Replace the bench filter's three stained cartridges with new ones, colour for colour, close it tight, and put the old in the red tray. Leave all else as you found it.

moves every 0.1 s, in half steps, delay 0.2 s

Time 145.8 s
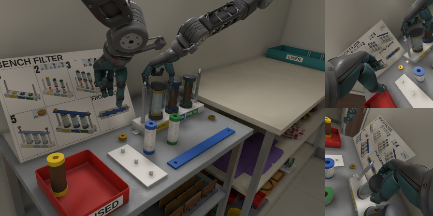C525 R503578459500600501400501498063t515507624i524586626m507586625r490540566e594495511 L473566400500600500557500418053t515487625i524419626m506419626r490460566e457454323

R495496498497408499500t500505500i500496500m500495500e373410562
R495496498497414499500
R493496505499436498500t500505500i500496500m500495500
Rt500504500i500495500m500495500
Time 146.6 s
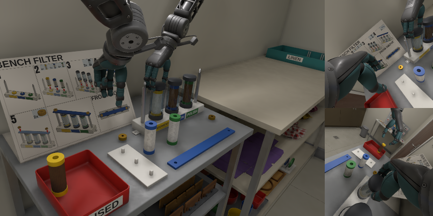C525 R503578459500600500440500420052t515514624i524582626m507580626r490540566e555466530 L473566400500600500557500418053t515487625i524419626m506419626r490460566e457454323

R501500496500528500500t504543485i498475495m499477492
R502500495500558500500t504542486i498474495m500477493r500500497e636594488
R503502497500582500500t505538488i498479496m500481494r500500497e649602466
R502502499501594502500t506531492i498483497m500484496r500500497e630592443
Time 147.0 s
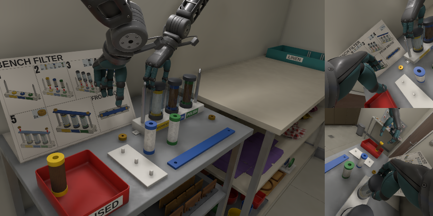C525 R503578459500600500431500428048t513516624i524580625m506578625r490540563e561470530 L473566400500600500557500418053t515487625i524419626m506419626r490460566e457454323

R502502499501604502500t507523495i498488498m499488497r500500497
R500502500501614504500t506517497i498491499m499491498e597584396
R500504500501618504500t505513499i499493500m500494499r500501497
R500504500501620504500t503510499i499494499m500495499e536562375
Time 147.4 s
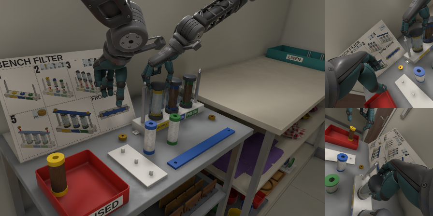C525 R503578460501600500401501486049t514515624i524580625m506578625r490540559e587488520 L473566400500600500557500418053t515487625i524419626m506419626r490460566e457454323

R499502498501620504500t503512499
R497502499501622504500t503520497i499491499m500493498r499502499e488542371
R497502499501622504500t504529494i499487498m500489497
R496502501501620504500t505534492i498484498m500486497
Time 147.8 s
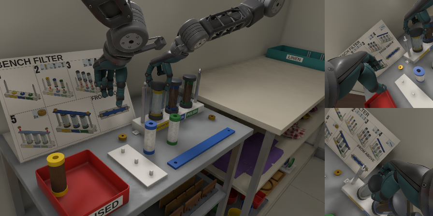C525 R504578460501600500422501563050t515513624i524579625m506577625r490542556e596501497 L473566400500600500557500418053t515487625i524419626m506419626r490460566e457454323

R496502501503610501500e443508389
R496502501503596501500t506531493i498486498m500488497
R496502501503566501500t503515498i500494499m500494498
R497502503503534501500t501500500i501500500m500501500e472498480
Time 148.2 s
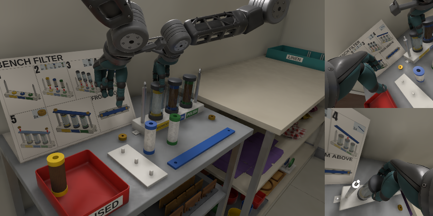C525 R504579459500600499489501599049t513514624i523578625m506577625r489543556e589506472 L473566400500600500557500418053t515487625i524419626m506419626r490460566e457454323

R495502504503492501500t500497500i500502500m500502500
R495502504502454499500t501496500i500504500m500504500
R499502503502420499500t502495500i500507500m500508500r500499503e538500578
R499500503502398499500t502496500i500505500r501498506
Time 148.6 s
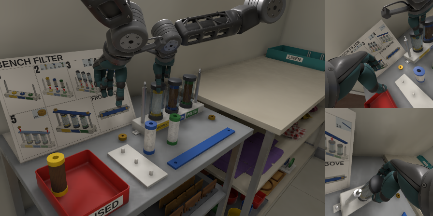C525 R504579459500600500503500600054t512510624i524580625m506579625r489543556e584505467 L473566400500600500557500418053t515487625i524419626m506419626r490460566e457454323

R499500503499386498500t502499500r501497507
R499498498499382498500t501501500r500498506e535474623
R500498500497382499500
R498498501497382499500r500500502e503452626
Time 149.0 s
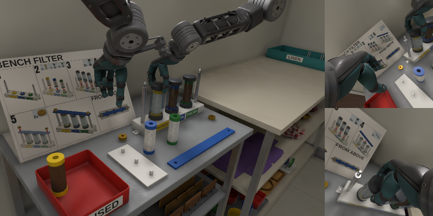C525 R504579460501600501437500578064t515507624i524585625m506586625r490540562e592504485 L473566400500600500557500418053t515487625i524419626m506419626r490460566e457454323

R497498499497382499500
R497498499497382499500r500500501e450432617
R497498499497388499500
R496496501497396499500
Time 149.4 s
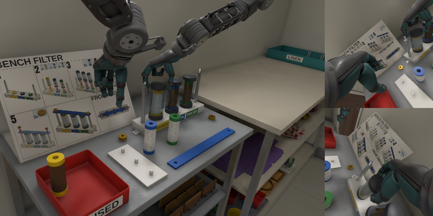C525 R503579460500600501400500506063t515507624i524585625m506586625r490540565e594496509 L473566400500600500557500418053t515487625i524419626m506419626r490460566e457454323

R497496499497404499500t500506500i500495500m500495500e382414569
R496496499497412499500
R496498501499426498500t500506500i500495500m500495500
R494498506499454498500t500505500i500495500m500495500
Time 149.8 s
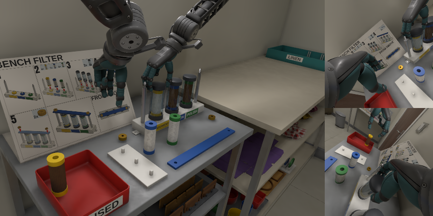C525 R503578459500600500421500439057t515510624i524583625m506583625r490540566e576480528 L473566400500600500557500418053t515487625i524419626m506419626r490460566e457454323

Rt500510500i499495500
R501500502t501528494i498485498m500488497r500501498
Rt503544486i498476495m500480494r500500497
Rt503541487r500500497
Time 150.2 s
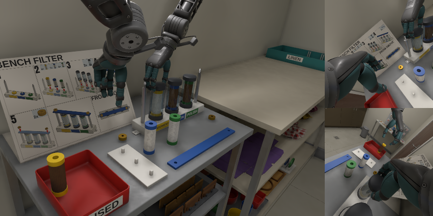C525 R503578459500600500440500420051t516515624i524581626m506580625r490540566e554465530 L473566400500600500557500418053t515487625i524419626m506419626r490460566e457454323

R499500498500518500500t503543484i497474494m500478493r500500497
R501500496500548500500r500500497e620582498
R501500496501572502500t503539487i497478496m499482495r500500497e659608475
R501502497501582502500t504535490i498482497m499485496r500501497
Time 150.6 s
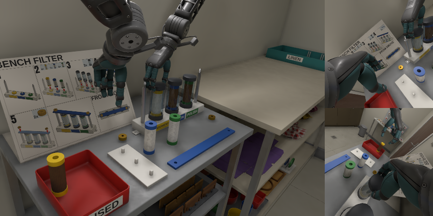C525 R503578459500600500434500425048t515516624i524580625m506579625r490540562e556467530 L473566400500600500557500418053t515487625i524419626m506419626r490460566e457454323

R500502500501586502500t505529493i498486498m500488497r500501497
R500502500501592502500t505524495i498488498m500490497e610582408
R500502500501594504500t504520496i498490499m500492498r500501498
R500502500501592504500t503519497e556556401
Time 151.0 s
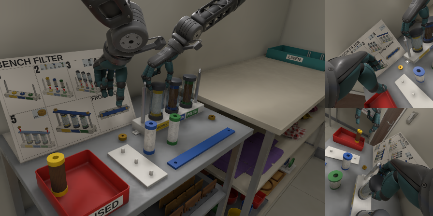C525 R503578459501600500404501472049t514515624i524580625m506579625r490541558e586487522 L473566400500600500557500418053t515487625i524419626m506419626r490460566e457454323

R498502501501586504500t503525495i499487498m500490498r500501499
R498502501501578502500t504533491i498482497m500486496
R498502501501572502500t504540488i498479496m500483495r500501500
R498502501503566501500t505542487i498478496m500482495e494524428
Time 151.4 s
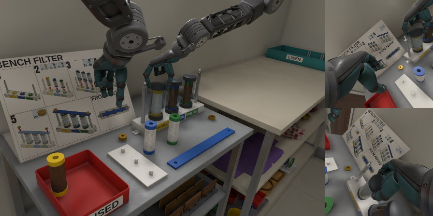C525 R504579459500600500406500533049t515515624i524580625m505578625r490542556e598498503 L473566400500600500557500418053t515487625i524419626m506419626r490460566e457454323

R499502503503562501500t507544485i497475495m500479494
R499502503503554501500t509542486i497477495m500479494
R499502504503546501500t510539488i497480496m500482495
R499502504503530501500t511534491i497483497m499484496
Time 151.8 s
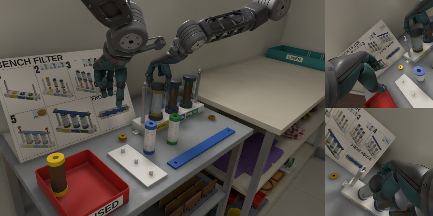C525 R504579459500600499428501570048t510515624i525578625m506578625r490543556e598503488 L473566400500600500557500418053t515487625i524419626m506419626r490460566e457454323

Rt512529494i497485498m499487497
Rt512525495i497488498m499489497
Rt512522496i497489498m499490498
Rt511520497m499491499
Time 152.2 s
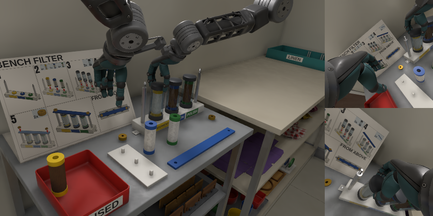C525 R504579459500600500440500580049t511515624i526578625m506578625r490543556e597505481 L473566400500600500557500418053t515487625i524419626m506419626r490460566e457454323

Rt506511499i498495499m500496499
Rt500501500i501500500m501500500
Rt500499500i500502500m500502500
Rt500497500i500504500m500504500
Rt501495500i499506500m500506500r500499502
Rt503497500i499503500m500502500r500498506
R499490498t503500500i499500500r500497507
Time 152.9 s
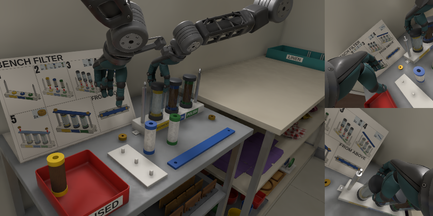C525 R504579460500600500441500581055t511511624i526581625m507580625r490543556e597505481 L473566400500600500557500418053t515487625i524419626m506419626r490460566e457454323

R499472498i499499500r500499506
R503462501498504501500t501502500r500500504
R506464506500508500500r500500502e506498506
R510474509500518500500t501495500i500506500m500507500
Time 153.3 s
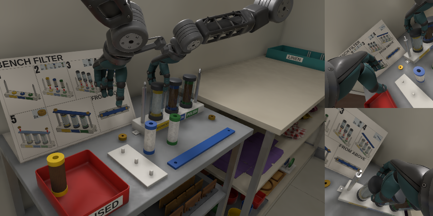C525 R504577460500600501441499581059t514509624i524583625m507583625r490540563e597505481 L473566400500600500557500418053t515487625i524419626m506419626r490460566e457454323

R511484513500528500500r500500501
R517492517500536500500
R523498522500540500500
R523500524500540500500
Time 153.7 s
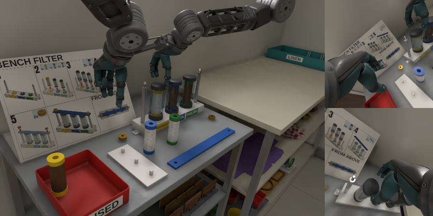C525 R505571462500600500451500587067t515506624i524588625m507588625r490540566e598505481 L473566400500600500557500418053t515487625i524419626m506419626r490460566e457454323

R519500517500538500500
R514500514500538500500
R515500514500540500500e491502476
R516500515501540502500e491500480
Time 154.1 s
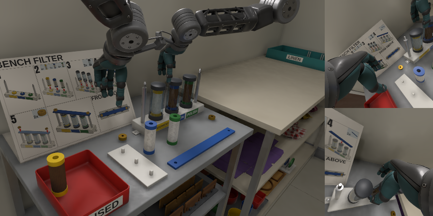C525 R510571466500600500477500597069t515505624i524589625m507589625r490541566e599505475 L473566400500600500557500418053t515487625i524419626m506419626r490460566e457454323

R517500517502538499500
R517502517500538500500
R517500517500538500500
R517500519500538500500
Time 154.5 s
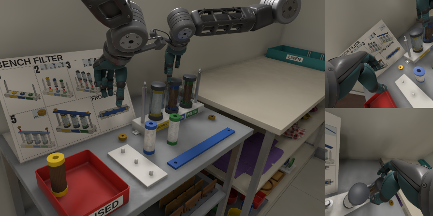C525 R513571469500600500504500600070t515505624i524589625m507589625r490541566e598505470 L473566400500600500557500418053t515487625i524419626m506419626r490460566e457454323

R517500517500538500500
R516502515500540500500
R514502514502540499500
R511510513502532499500
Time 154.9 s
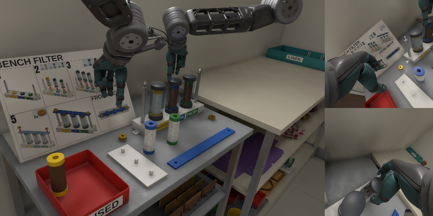C525 R517571472500600500531500595070t515505624i524589625m507589625r490541566e597505465 L473566400500600500557500418053t515487625i524419626m506419626r490460566e457454323

R510520511500520500500
R509530507500510500500t500506500i499498500m500498500
R506538504t500513500i499494500m500495500r500500498
R501532502t500506500i500497500m500498500r500499500e494502506
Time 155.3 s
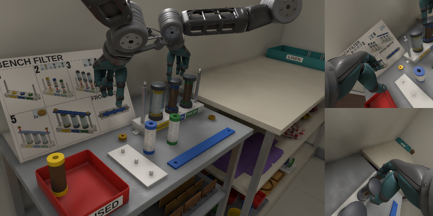C525 R519573475500600500551500586070t515505624i524589625m507589625r490541566e594505462 L473566400500600500557500418053t515487625i524419626m506419626r490460566e457454323

R501518502t500497500m500499500
Rr500500501
Rt500496500
Rt500501500i500495500m500495500
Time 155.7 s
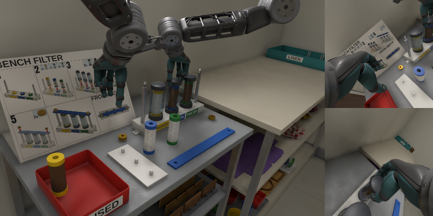C525 R520579475500600500553500585061t515510624i524585625m507586625r490540566e593505462 L473566400500600500557500418053t515487625i524419626m506419626r490460566e457454323

hold
Ri500495500m500495500
Ri500496500m500495500
Rt501513500i499495500m500495499r500500499
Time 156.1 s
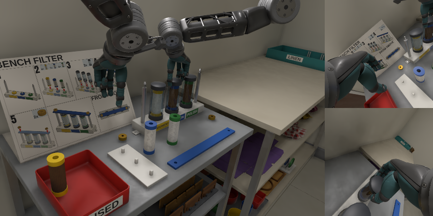C525 R520579476500600500553500585059t515508624i524582625m507582625r490540566e593505462 L473566400500600500557500418053t515487625i524419626m506419626r490460566e457454323

Rt502530495i499487498m499488497r500500497
Rt504545487i498479496m499481494
Ri498479495m499480494r500500497
Rt503539489r500500497
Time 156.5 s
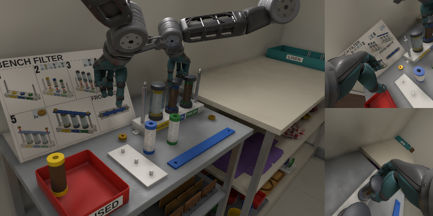C525 R520579475500600500553500585050t515512624i523577625m506578625r490540565e593505462 L473566400500600500557500418053t515487625i524419626m506419626r490460566e457454323

Rt502533492i499484497m500485496
R501500502t501524495i499488498m501489497r500500497
R501500502500500500500t500518498i499492499m501492499
Rt500513498i499494499m500494499r500501497
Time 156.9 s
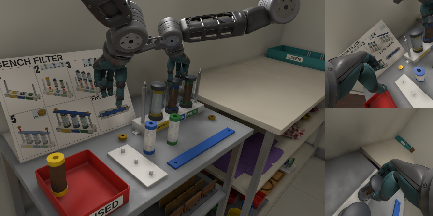C525 R520579475500600500553500585049t515513624i524577625m506578625r490540561e593505462 L473566400500600500557500418053t515487625i524419626m506419626r490460566e457454323

R501500502500494500500
R500500500500470500500t501523496i499490498m500490497
R498500501500440500500t502535492i499483497m500484496r500501499
R499498503500410500500t501547485i498477495m500479493e562496573
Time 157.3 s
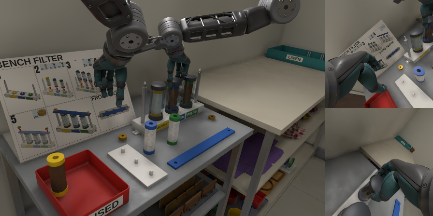C525 R520579475500600500552500585050t515512624i524577625m506578625r490541558e593505462 L473566400500600500557500418053t515487625i524419626m506419626r490460566e457454323

R497498503500390500500t499548483i498475494m500478493r500501499
R497498503500382500500t498547484i498476494m500479493r500501499
R498498501499380498500t498544486i499479495m500481494e559470619
R501498502501380497500t499538489i499482496m500484495
